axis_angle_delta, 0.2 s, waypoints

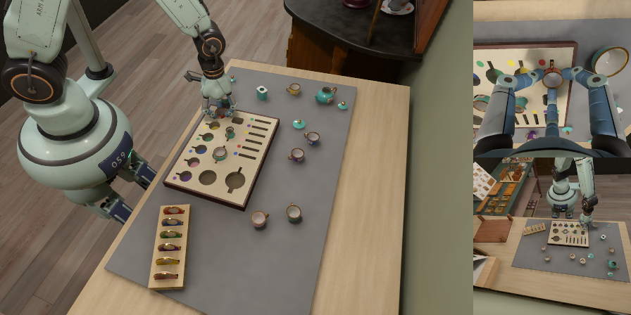R 324 229 54, -2 1 -100, 52 85 0, 31, tips 0 -23 147, 22 12 146, -19 11 147. Base. Camera 660 -344 682, -28 53 -80, 93 36 -8

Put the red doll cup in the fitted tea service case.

position: 0.0 0.0 0.0; gripper: 3.8; thumb: 0.0 -0.4 0.0; index: 0.3 0.2 0.0; middle: -0.3 0.2 0.0
